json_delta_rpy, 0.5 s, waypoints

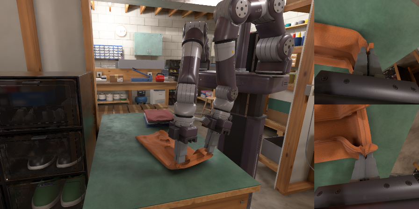R 485 102 865, 9 2 -100, 12 99 3, 5. L 344 121 866, 30 -4 -95, 12 99 0, 7. Base. Camera 873 465 1178, -60 -77 -23, -79 61 2

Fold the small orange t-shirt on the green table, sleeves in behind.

{"right": {"position": {"x": -3.4, "y": -28.0, "z": 29.8}, "rotation": {"roll": 1.6, "pitch": 1.0, "yaw": 0.1}, "grip": 0.00}, "left": {"position": {"x": -3.0, "y": -26.3, "z": 29.6}, "rotation": {"roll": 0.0, "pitch": 0.6, "yaw": 0.1}}, "base": {"forward": -0.1, "left": 0.0, "turn_left": 0.0}}
